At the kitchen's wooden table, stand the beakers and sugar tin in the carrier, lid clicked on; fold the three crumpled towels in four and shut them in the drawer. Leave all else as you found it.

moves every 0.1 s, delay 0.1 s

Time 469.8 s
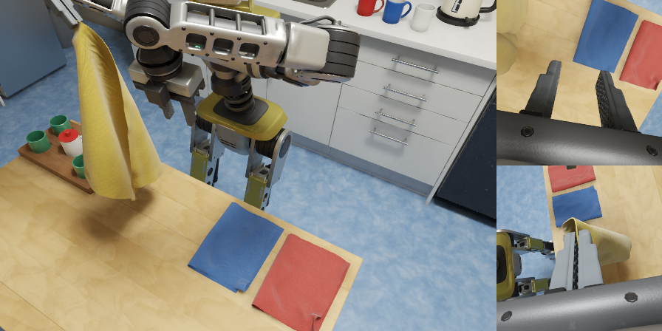C547 R424582413557574466449500414002e376585487 L470616388507598520591502458036e535582388

L508505496493515505500e516494506
L506506497494514508500e521500503
L505507498494513510500
L504507498494513510500
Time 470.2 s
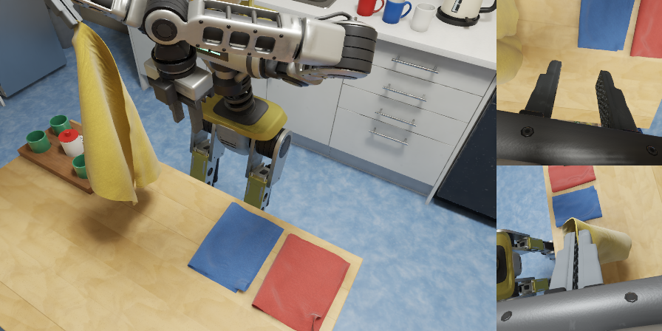C547 R424582413557574466449500414002e376585487 L474618387501600509578505438036e541581390

L504507499494514510500
L504508499495514510500
L504508499495514510500
L504507499494513510500
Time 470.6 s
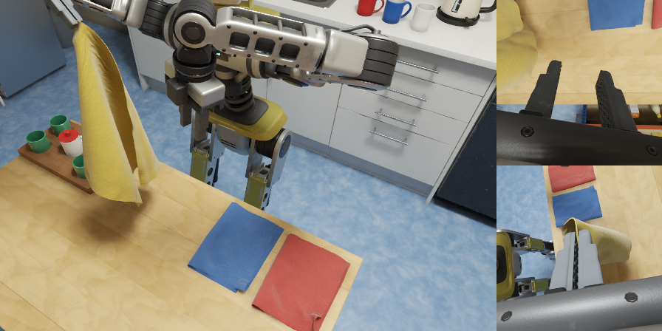C547 R424582413557574466449500414002e376585487 L475622386485599501560510421036e553587389

L503507499494513509500
L503507499495513509500
L502504499497508506500
hold
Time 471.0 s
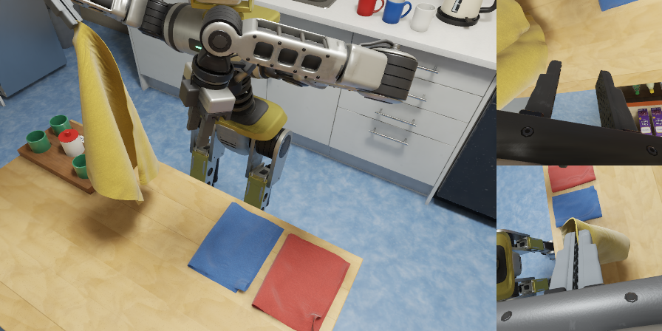C547 R424582413557574466449500414002e376585487 L477625385473596498545511411036e560592389

hold
hold
hold
L502503500497506504500
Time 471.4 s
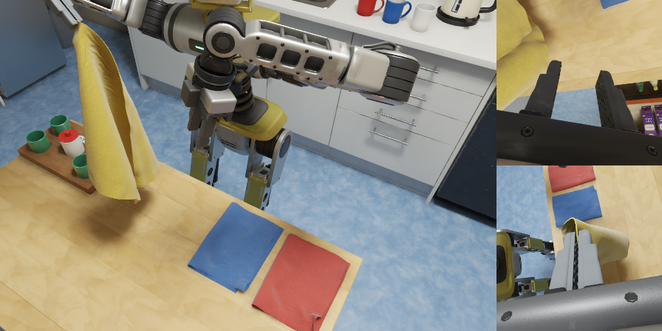C547 R424582413557574466449500414002e376585487 L477625385472596498544511411036e561593389

L503506500495512508500
L505507500494514510500
L504507500494514510500
L503507500494514510500
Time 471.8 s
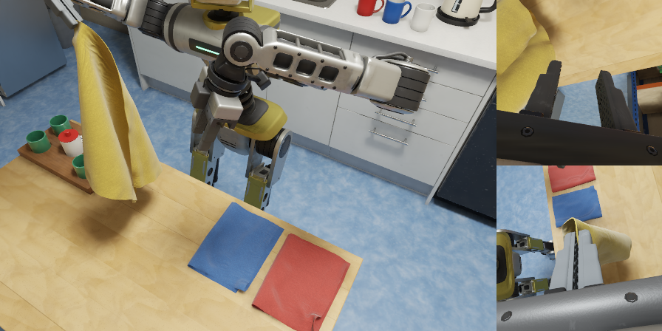C547 R424582413557574466449500414002e376585487 L478627385461592496527508404036e567598389

L504507500495514510500
L504507500495513510500
L502507500495513510500
L500508501497512512500
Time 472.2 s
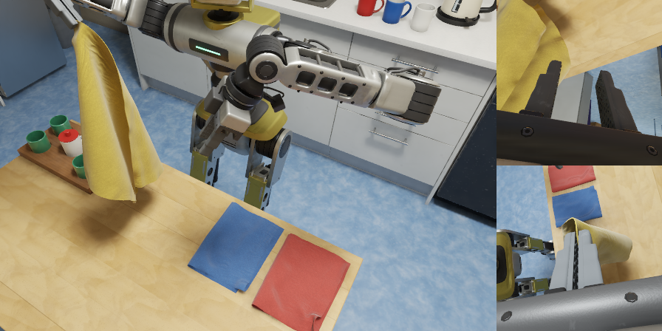C547 R424582413557574466449500414002e376585487 L480630385446584499506503400036e576606392

L499510501500510513500
L498510501503509514500
L497510502504509515500
L497510502504508516500
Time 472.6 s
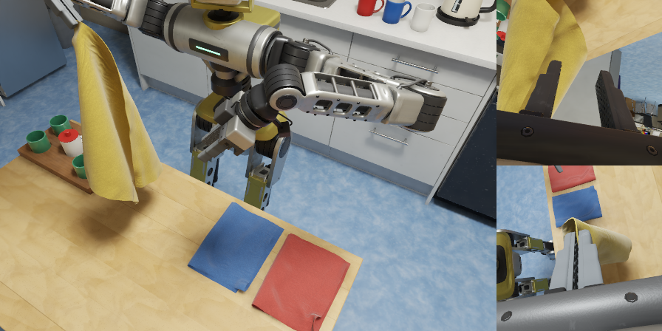C547 R424582413557574466449500414002e376585487 L479634386431572510490504401036e583614396

L497511502504508516500
L497511501504508516500
L497510501504508515500
L497510502504509515500
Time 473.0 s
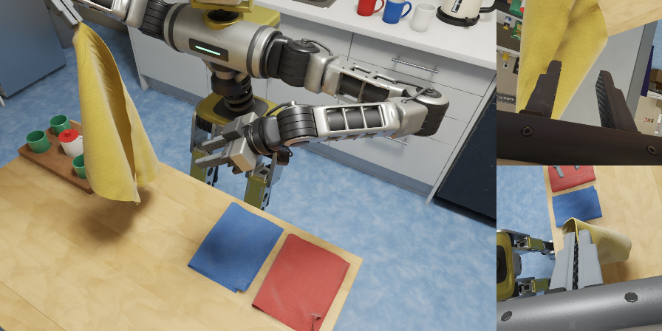C547 R424582413557574466449500414002e376585487 L477640387417550525475506403036e589621401

L497510501504509515500
L498509501504508515500
L499508502503507514500
L499508501503506513500
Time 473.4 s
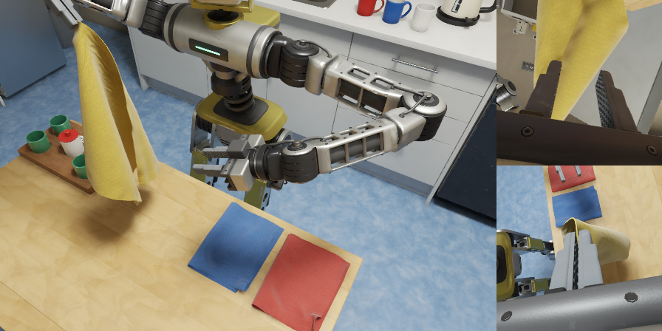C547 R424582413557574466449500414002e376585487 L476644387412529538462506408036e588624401

L499507501503506512500
L499506501502506511500
L499506501501505509500
L499505501502504507500
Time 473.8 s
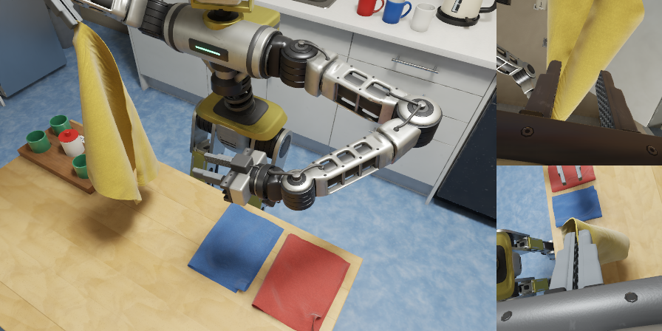C547 R424582413557574466449500414002e376585487 L476647388412513546454502411036e586626398

L500504501502504506500
L500503501501503505500
L500503500501502504500
L500502500501501503500
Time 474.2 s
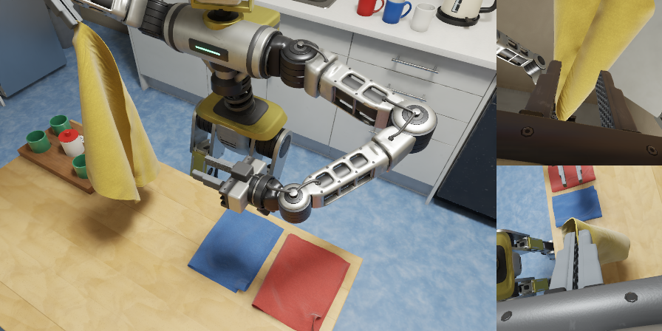C547 R424582413557574466449500414002e376585487 L476648388414505550450501414036e584628396

L500501500500501502500
hold
hold
hold
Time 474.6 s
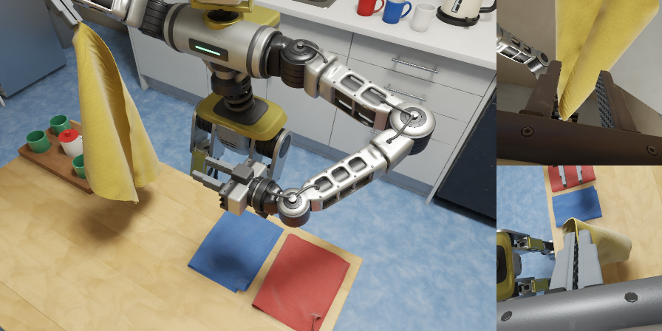C547 R424582413557574466449500414002e376585487 L476648388414503551449500414036e583628396

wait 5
R500499500500501500500
R500499499501503501500
R500500499501505501500
R500500500502506502500
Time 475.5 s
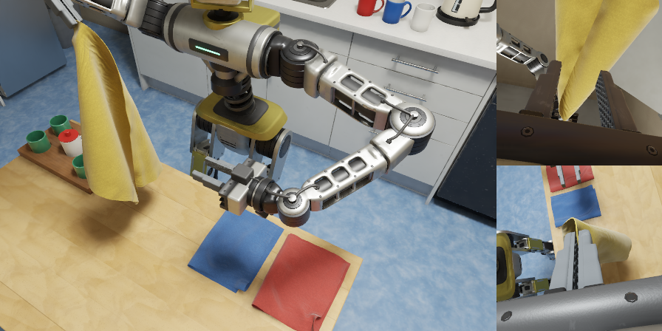C547 R424582413555575464446500416002e376584487 L476648388414503551449500414036e583628396

R500500500502508502500
R501500499502510502500e504491507
R500500499503511503500
R500499500504512503500 L500500500
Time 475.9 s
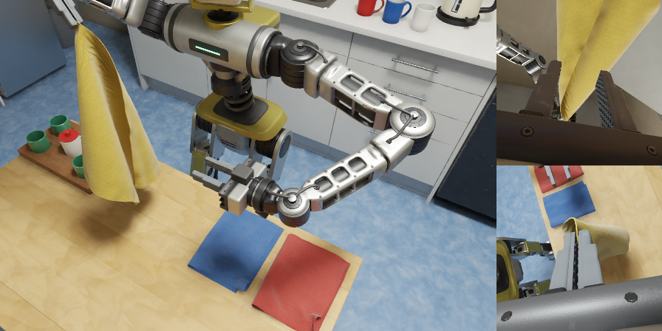C547 R424582413549578461436501423002e377582489 L476649388414503551449500414036e583628396

R500500500504514504500
R500500500504515504500
R500500500504516504500
R499500499505517504500
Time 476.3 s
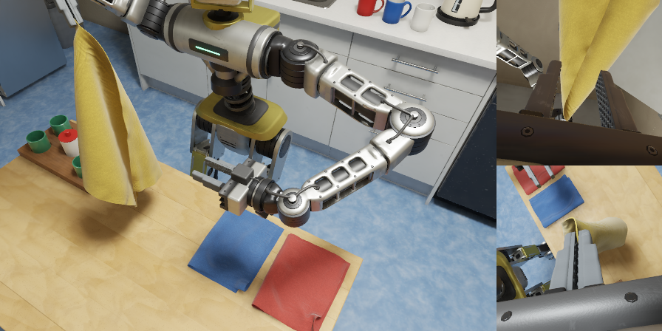C547 R424582413534584457419502441002e381576491 L476649388414503551449500414036e583628396

R500499499505517504500
R500499500505516504500
R500500500505516504500
R499500500505517503500
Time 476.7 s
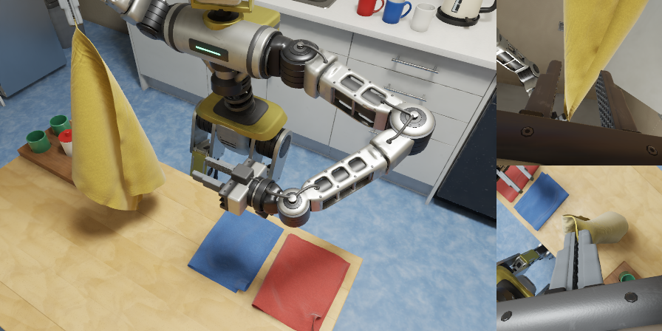C547 R424582412518589457407501463002e386571491 L476649388414503551449500414036e583628396

R500500499506517501500
R500500499506516500500e515488497
R500500500506516501500
R500499500506516501500
